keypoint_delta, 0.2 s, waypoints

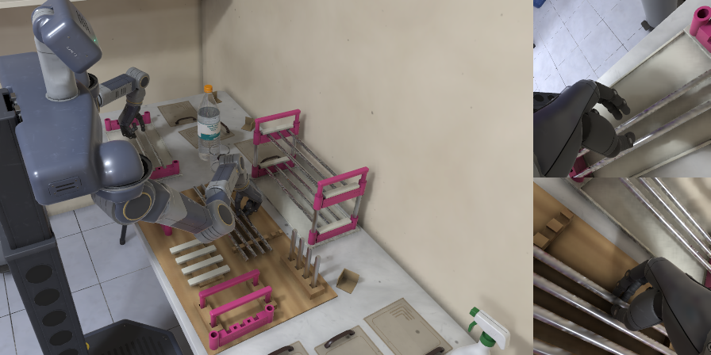R -19 1102 1240, -23 96 -14, 83 27 49, 9, tips 15 34 124, 24 58 125, 6 58 125, -9 40 63, -21 39 57. L -452 1027 1608, 36 91 19, 82 -41 40, 27, tips 15 -26 124, 24 -68 126, 6 -68 126, -10 -40 66, -21 -39 59. Base. Camera 1868, 4 61 79, 100 -6 0

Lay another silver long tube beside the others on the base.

R500500500507502504492497495t501507498i499495498m500495498r500500498l501501498 L500500500503498502496502498t500500500i500500500m500501500r500500500l500500500 B500500500
